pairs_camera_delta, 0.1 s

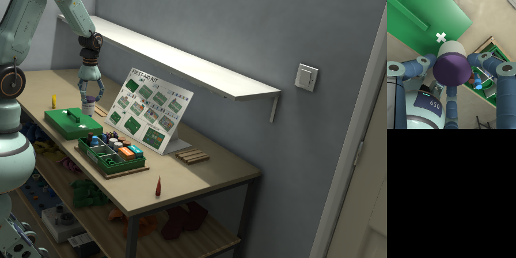R -452 -132 1749, -14 91 38, 76 34 -55, 52, tips 0 -33 146, 30 17 146, -30 17 146. Base. Camera 779, 14 -92 -38

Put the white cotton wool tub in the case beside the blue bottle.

position x=+32 y=+27 z=-54 rotation rx=-1.5 ry=+7.0 rz=+2.3 grip=-15 thumb thumb_x=+0 thumb_y=+9 thumb_z=-2 index index_x=-10 index_y=-7 index_z=-3 middle middle_x=+10 middle_y=-6 middle_z=-3 | base forward=+0 left=+0 turn_left=+0.0
